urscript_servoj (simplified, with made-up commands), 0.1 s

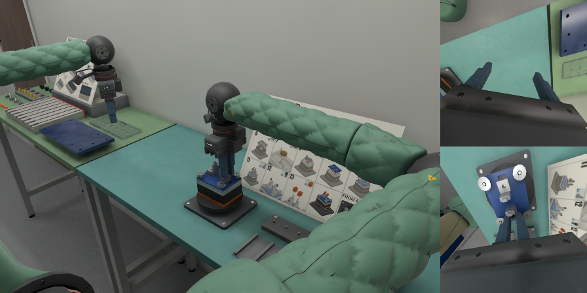R joints 86 29 -84 105 -93 94 3, 727 6 982, 0 0 -100, 96 -29 0, 13. L joints 104 63 -99 98 96 -93 -10, 784 459 1064, 0 0 -100, 71 71 0, 88. Torso joints 638. Camera 6 -388 1487, 77 44 -46, 47 -88 -5
right: servoj([1.5069, 0.5041, -1.4734, 1.8401, -1.6205, 1.6468, 0.0567])
right: rq_move(225)
left: servoj([1.8162, 1.1016, -1.7192, 1.7088, 1.6835, -1.6178, -0.1817])
left: rq_move(51)
set_torso([0.638])

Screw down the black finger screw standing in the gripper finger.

right: servoj([1.5093, 0.5033, -1.4768, 1.8337, -1.6194, 1.6430, -0.3847])
